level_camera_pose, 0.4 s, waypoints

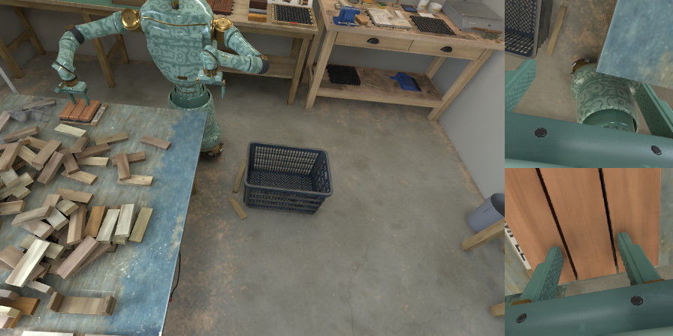R -817 999 1170, 0 100 0, -100 0 5, 60. L -129 876 1167, 0 100 0, -100 0 2, 110. Base. Camera 1788, 7 78 62, 100 -10 0
R296750543500600500400500505060 L468719542500600500400500502110 B500500500

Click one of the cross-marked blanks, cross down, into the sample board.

R296747543500600500400500504021 L468719542500600499400500502110
